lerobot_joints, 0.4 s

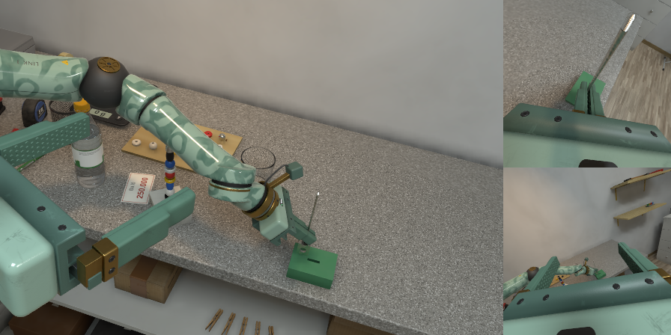R joints 65 66 -1 140 -118 77 15, 373 -216 1447, 80 60 -7, 60 -80 -3, 110. L joints 83 14 -102 62 -153 47 56, 708 70 993, 75 -14 -64, -17 -99 2, 3. Torso joints 400. Base. Camera 375 -514 1699, 25 73 -64, 97 -23 11
{"right_j1.pos": 65.2, "right_j2.pos": 66.0, "right_j3.pos": -1.4, "right_j4.pos": 139.9, "right_j5.pos": -118.3, "right_j6.pos": 77.2, "right_j7.pos": 15.5, "right_grip.pos": 100, "left_j1.pos": 83.4, "left_j2.pos": 14.0, "left_j3.pos": -101.6, "left_j4.pos": 61.9, "left_j5.pos": -152.9, "left_j6.pos": 47.0, "left_j7.pos": 56.3, "left_grip.pos": 2, "t1.pos": 399.7, "forward.pos": 0.0, "left.pos": 0.0, "turn_left.pos": 0.0}

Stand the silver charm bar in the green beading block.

{"right_j1.pos": 65.1, "right_j2.pos": 66.0, "right_j3.pos": -1.4, "right_j4.pos": 139.9, "right_j5.pos": -118.3, "right_j6.pos": 77.2, "right_j7.pos": 15.5, "right_grip.pos": 100, "left_j1.pos": 83.2, "left_j2.pos": 13.1, "left_j3.pos": -101.4, "left_j4.pos": 60.5, "left_j5.pos": -152.5, "left_j6.pos": 46.6, "left_j7.pos": 55.9, "left_grip.pos": 0, "t1.pos": 399.7, "forward.pos": 0.0, "left.pos": 0.2, "turn_left.pos": 0.0}
